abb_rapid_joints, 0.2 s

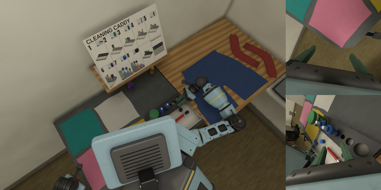R joints -48 44 83 111 129 -91 -43, 191 -526 116, 30 64 -70, 41 -75 -51, 44. L joints 124 48 -73 120 99 -104 -16, 435 201 183, 0 0 -100, -100 0 0, 110. Torso joints 314. Base. Camera 188 -29 1210, 21 -35 -92, -86 -52 0
T_ROB_R: MoveAbsJ [-47.8,43.7,82.6,111.1,128.7,-91.0,-42.8], vmax, fine, tool0;
T_ROB_R: g_MoveTo 44.4;
T_ROB_L: MoveAbsJ [123.9,47.5,-73.4,120.3,99.3,-104.5,-16.1], vmax, fine, tool0;
T_ROB_L: g_MoveTo 110.0;
Set_torso [314.4];
Set_base [0.0,0.0,0.0];

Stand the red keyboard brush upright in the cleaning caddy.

T_ROB_R: MoveAbsJ [-47.5,42.8,83.2,111.7,127.1,-92.2,-33.2], vmax, fine, tool0;
T_ROB_L: MoveAbsJ [123.7,47.5,-73.5,120.3,99.1,-104.3,-16.1], vmax, fine, tool0;
Set_torso [316.2];
